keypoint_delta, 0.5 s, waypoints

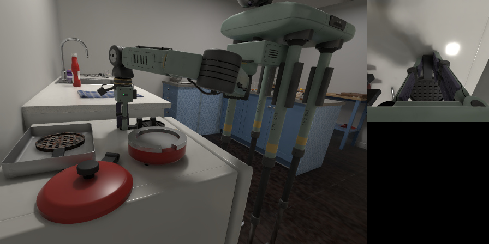R -213 224 655, 0 100 0, -47 0 88, 24. Base. Camera 1094, 2 29 96, 100 -8 0

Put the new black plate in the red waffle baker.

R511442483493501523510501479 B500500500
